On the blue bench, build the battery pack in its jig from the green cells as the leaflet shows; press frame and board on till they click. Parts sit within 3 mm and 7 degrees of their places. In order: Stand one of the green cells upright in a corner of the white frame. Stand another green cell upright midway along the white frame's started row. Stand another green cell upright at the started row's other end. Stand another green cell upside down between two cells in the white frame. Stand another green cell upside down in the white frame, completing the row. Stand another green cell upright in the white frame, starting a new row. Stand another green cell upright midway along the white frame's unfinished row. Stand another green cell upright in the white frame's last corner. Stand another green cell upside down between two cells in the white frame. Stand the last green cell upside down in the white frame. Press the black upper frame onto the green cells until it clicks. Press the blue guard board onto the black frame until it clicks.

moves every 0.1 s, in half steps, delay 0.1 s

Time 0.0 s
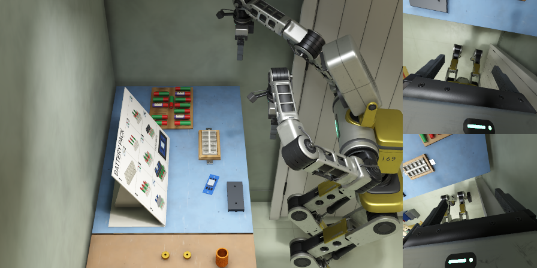C544 R538802676500600500508500600110e594766635 L563821589500600500507500600110e573781519

hold
R500496500 L500496500
R500486500e500486500 L500486500e500486500
R500472500e500470500 L500470500e500470500
R500458500e500460500 L500458500e500460500
R500448500e500458504 L500450500e502456501
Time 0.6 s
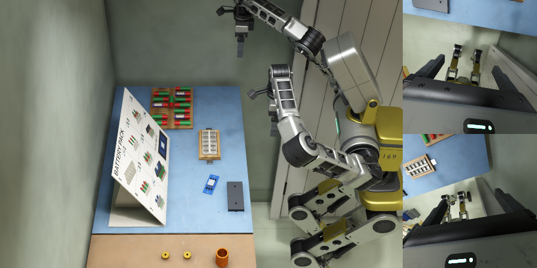C544 R538796676500600500508500600110e594761635 L563815589500600500507500600110e573776519

R500450500e500458504 L500450500e502456501
R500458500e500458500 L500456500e500458500
R500460500e501458498 L500462500e500458500
R500460500e501458498 L500462500e500460500
R500458500e500460500 L500458500e500460500
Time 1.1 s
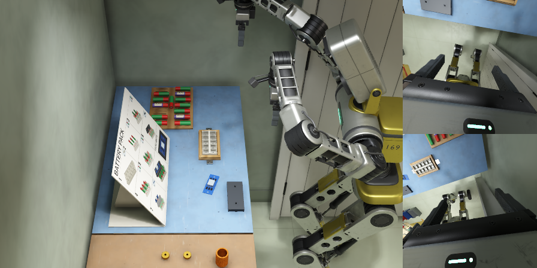C544 R538784676500600500508500600110e594749635 L563803589500600500507500600110e573764519

R500460500e500460500 L500460500e500460500
R500462500e500460500 L500460500e500460500
R500462500e500460500 L500460500e500460500
R500462500e500460500 L500462500e500460500
R500466500e499460497 L500468500e498462499
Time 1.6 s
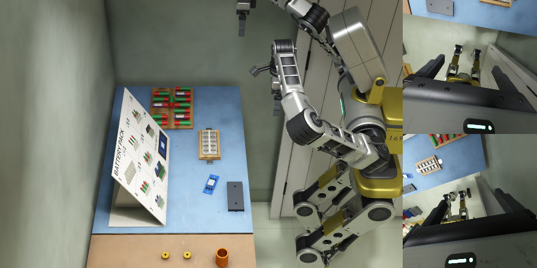C544 R538773676500600500508500600110e594738635 L563792589500600500507500600110e573753519

R500476500e499464493 L500478500e496468498
hold
hold
hold
hold
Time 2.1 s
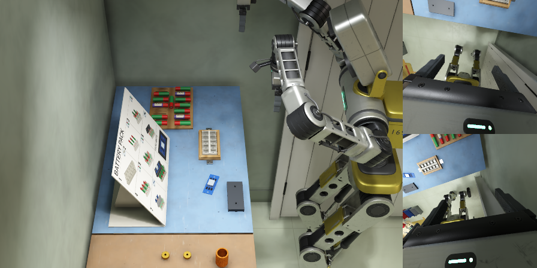C544 R538770676500600500507500600110e594734634 L563790589500600500507500600110e572749519

hold
B500500501
B500500506
B500500514
B500500524
R499500497 B500500534
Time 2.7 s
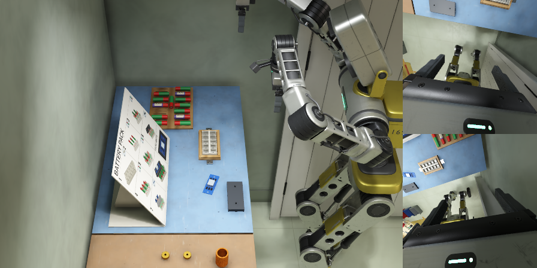C544 R536770673500600500505500600110e593734632 L563789587500600500504500600110e575749516

B500500543
R499500497 L501498498 B500500550
B500500558
L501500498 B500500565
R499498497 B500500570
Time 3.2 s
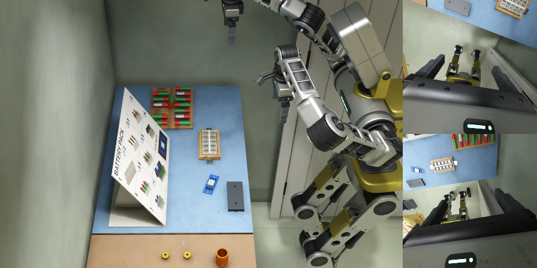C544 R521770647500600500484500599110e585734620 L565789569500600500483500599110e591749503

B500500574
B500500578
R500500500 B500500580
B500500581
B500500581
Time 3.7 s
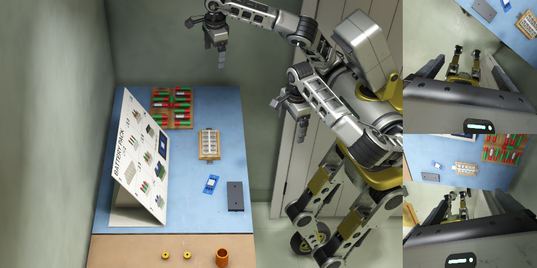C544 R510770611500600500459500591110e578734600 L573789548500600500458500591110e618749490

B500500580
B500500577
B500500573
B500500569
B500500563
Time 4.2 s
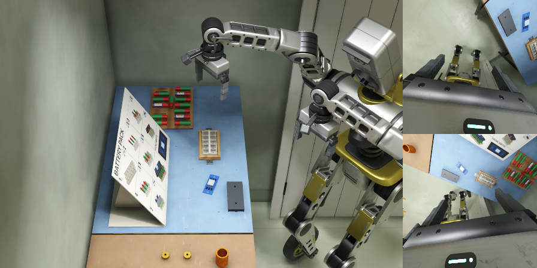C544 R509770570500600500434500575110e578734580 L588789528500600500434500575110e647749485

R499500502 B500500556
B500500548
B500500540
R499500502 B500500531
B500500521
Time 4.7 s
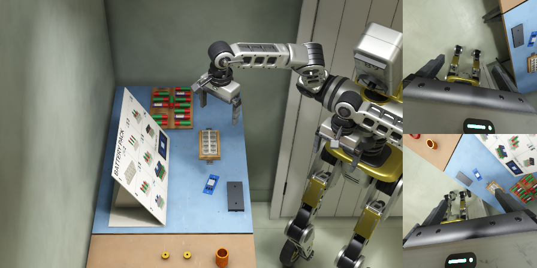C544 R515770545500600500421500562110e580734568 L601789518500600500421500562110e665749487

R499500502 B500500512
R498500504 L497500501 B502500504
B511500500
B524500499
B537500500
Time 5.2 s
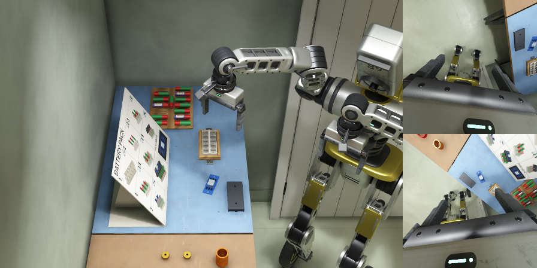C544 R515770540500600499420500559110e578734563 L601789515500600500419500559110e664749483

B548500501
B556500501
B561500501
B563500501
B562500501
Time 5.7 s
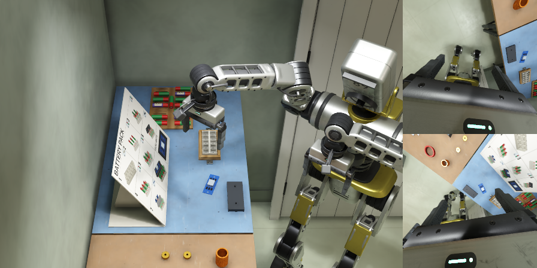C544 R495770513500600500419500559110e560734539 L582789488500600500419500559110e647749459

B558500501
B551500501
B542500500
B530500500
B517500500
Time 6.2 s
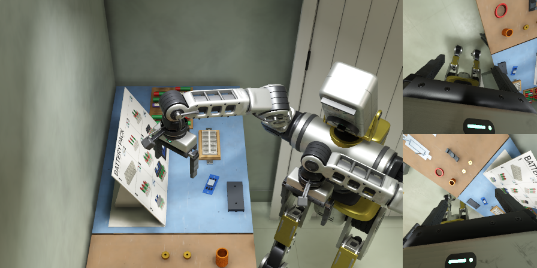C544 R481770493500600500419500559110e545734518 L568789468500600500419500559110e632749439

B506500498
B500500490
L501498503 B499500477
R499500502 B499500463
L497500501 B500500450
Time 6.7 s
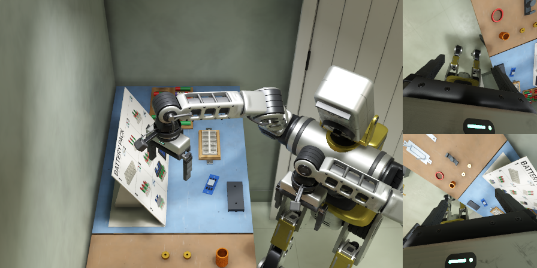C544 R478770497500600500422500563110e543734521 L563789469500600500422500562110e625749437

R498500504 B501500440
L499500502 B501500433
B500500428
B500500426
B500500426
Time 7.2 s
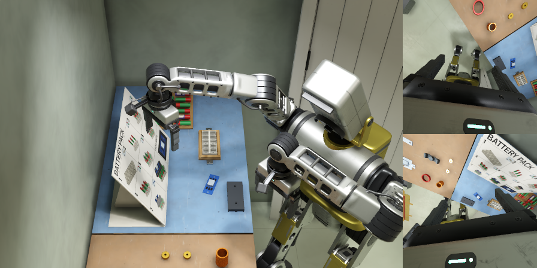C544 R471770531500600500439500579110e541734539 L548789482500600500439500579110e598749437

B500500429
B500500436
B500500445
B500500455
R501500498 B500500467
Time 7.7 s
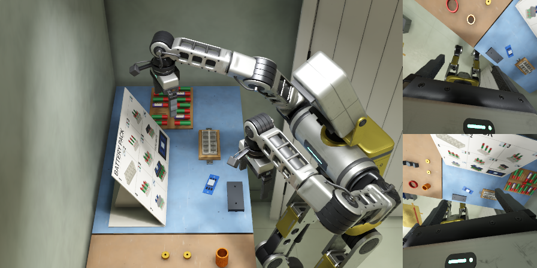C544 R474770565500600499460500592110e543734555 L536789500500600500460500592110e576749443

B500500481
R500500496 L501500498
hold
hold
hold
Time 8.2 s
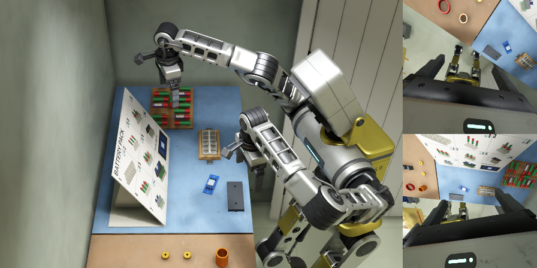C544 R475770571500600500465500593110e544734557 L534789503500600500464500593110e573749444

L500500500
hold
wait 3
R499502502
R499504506500502500500
R496510512501504498500
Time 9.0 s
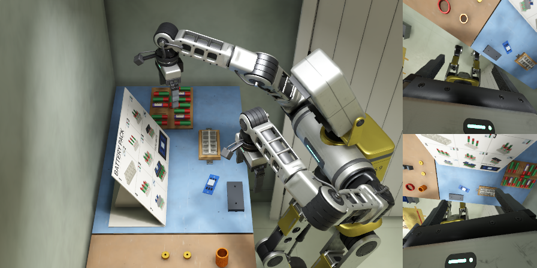C544 R475770571500600500465500594110e543734557 L534789503500600500464500593110e573749444

R496514518502508496500
R493518523502510496500
R493522528502510496500e485512499
R494526535504512497500e481514497
R494530539504514496500e480516499
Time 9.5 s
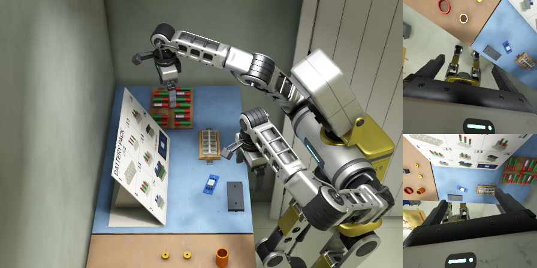C544 R474775577503600501472500596110e539736558 L534789503500600500464500593110e573749444

R493532546504516496500e477516502
R495536551506518496500e474518503
R498538557507520495500e473522505
R500540563510522494500e470526505
R504542569510524494500e469528505
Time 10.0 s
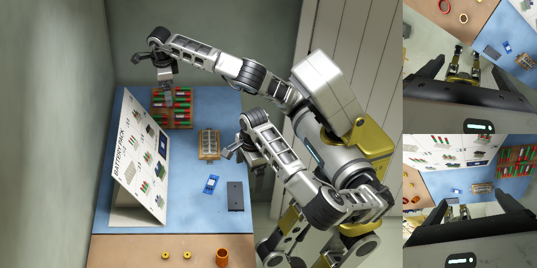C544 R472784591508600506489495599110e532742559 L534789503500600500464500593110e573749444

R507544575512526495500e467530504
R512542580513526496500e466534505
R517540582516528495500e466538505
R522538587519530494500e465542507
R526534591521530495500e466544510
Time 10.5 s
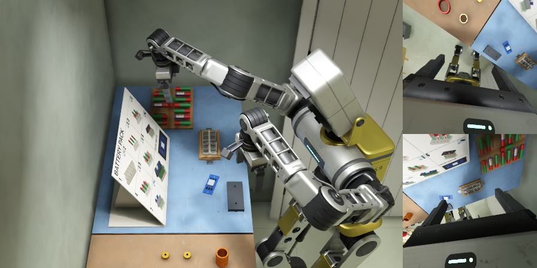C544 R476797614517597516516481597110e523751561 L534789503500600500464500593110e573749444

R534528593523530494500e466550510
R542522595527530495500e467554508
R547514595531530495500e469556509
R551504595533530496500e470560512
R556492593538530496500e471562513
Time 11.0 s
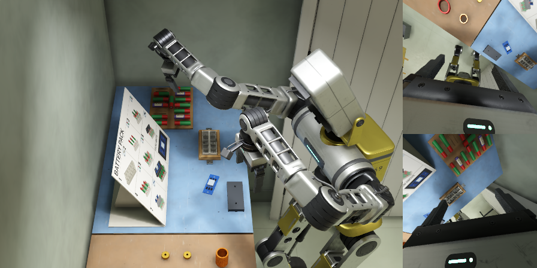C544 R486802637527591532538459583110e514766564 L534789503500600500464500593110e573749444

R559480588539530497500e474566516
R560468581544528497500e476574517
R562454573548524497500e479574521
R560440563551522496500e485576517
R556428550555520498500e487580522 Le500496500
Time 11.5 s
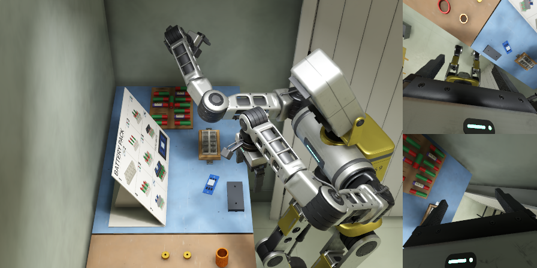C544 R503793660540572557554431548110e508785569 L534789503500600500464500593110e573749444

R547416535557516497500e494582521
R537404516560510492500e498580521
R515382492564502478500e504580520
R478358454567494455500e509576513
R431340405568492427500e512562499
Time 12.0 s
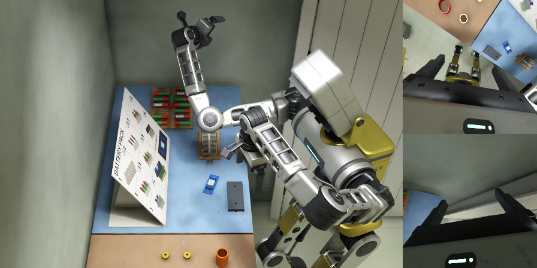C544 R512766664551526582548412499110e508805575 L534789503500600500464500593110e573749444

R394340358567500406500e513548488
R389350319565514405500
R422366298567532424500
R471388298565544454500
R511416307563550480500e496506538
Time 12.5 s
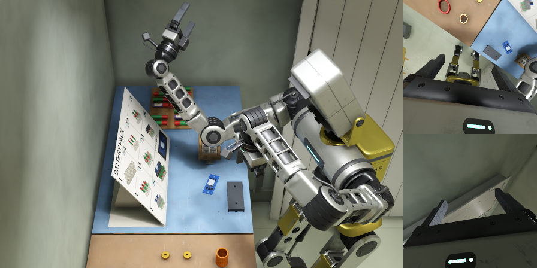C544 R489727620548440564475421445110e510813574 L534789503500600500464500593110e573749444

R530448309564552498500e495502551
R529484307564552507500e495500555
R520518307564550512500e496498556
R512550314564548516500e498496557
R505570342561546517500e500492567
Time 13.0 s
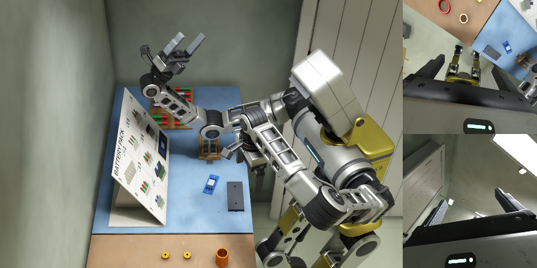C544 R495721568563423497445458428110e509814588 L534789503500600500464500593110e573749444

R498558392553540511500e503484584
R497524452538536501500e508474600
R496492494524532492500e514466606
R495478511519530485500e524462608
R485484513517530479500e533462604
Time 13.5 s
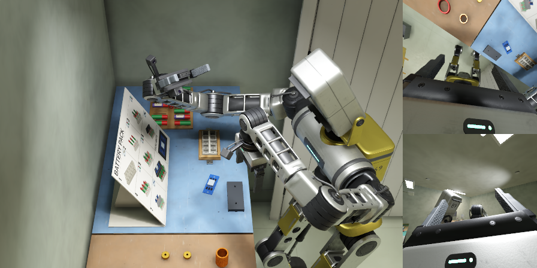C544 R494729550555433450423484438110e513808613 L534789503500600500464500593110e573749444

R477496511517530475500e541464597
R469510513518532473500e548464591
R461524516520534470500e558466589
R454536522520536465500e565466584
R447550530519538462500e573468579
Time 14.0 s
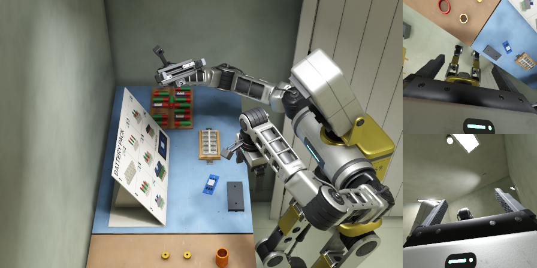C544 R485733554513435425408519467110e527798638 L534789503500600500464500593110e573749444

R443564539520540461500e575472569
R445576548519540458500e581474565
R448588559520542456500e588472557
R453598573519542453500e591472550
R454604587519548453500e593476542
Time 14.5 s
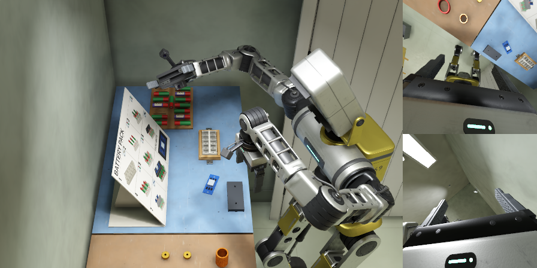C544 R472752566465452420416554504110e550791654 L534789503500600500464500593110e573749444

R452590597521556462500e583482530
R449556593526556475500e557492520
R450518582530552488500e530498508
R453492573533546496500e510502503
R462482564537540498500e500502500
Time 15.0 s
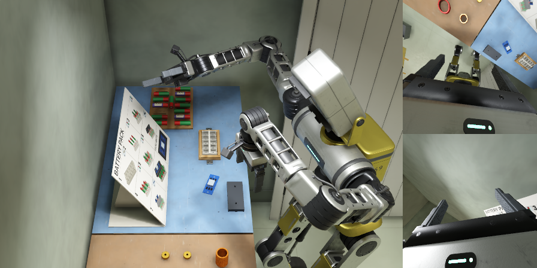C544 R459767590421482442446565553110e563789659 L534789503500600500464500593110e573749444

R471478562538534496500e496504500
R483480556537528494500e495502497
R492484552536522491500e494504499
R499488547535518488500e492504498
R508490542535514488500e492504498
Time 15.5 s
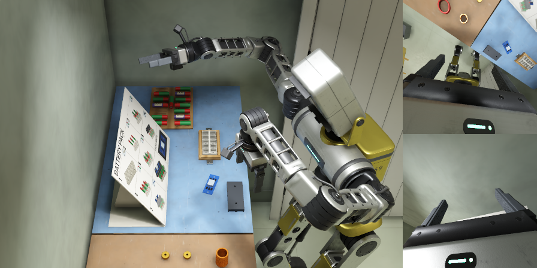C544 R453762605408503462467544584110e562789658 L534789503500600500464500593110e573749444

R514494538534508486500
R522498533532504485500
R527498527532500485500
R530500524529496486500
R532506521528492485500
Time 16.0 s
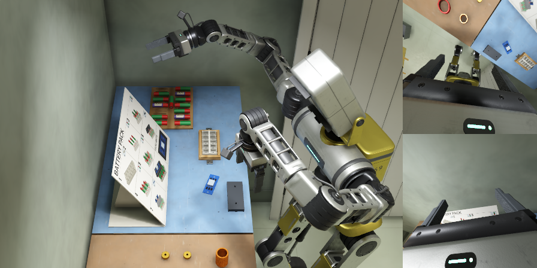C544 R459761614408525470475519595110e561789658 L534789503500600500464500593110e573749444

R534514521527492482500
R536522522525492481500
R537532525522494478500e499504502
R535546529520498474500e503510504
R535562533515504470500e507508504
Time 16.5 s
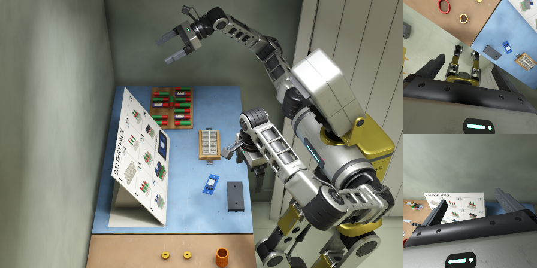C544 R469767620417548473470502595110e562790658 L534789503500600500464500593110e573749444

R536576540512508466500e515506505
R538584546510512462500e521508506
R539588546508516462500e522508504
R539584542507518463500e521512504 Le498502499
R539576538505516467500e517512502
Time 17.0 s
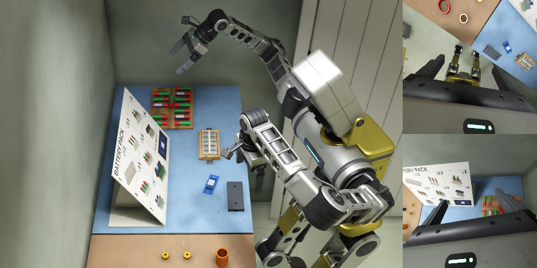C544 R479788632435575486480501598110e567793660 L534789503500600500464500593110e573749444

R538564532504516473500e519510503
R535556529504514475500e519510503
R532548525503512477500e511506501
R530542521504510479500e513506502
R527534518504508484500e511506501
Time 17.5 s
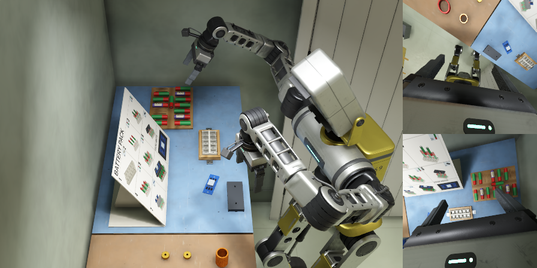C544 R489804640454588496494501600110e572795660 L534789503500600500464500593110e572749444

R522526513502508487500e511506501
R516520508501506489500e506504501
R511514505
R504508504500502496500
hold
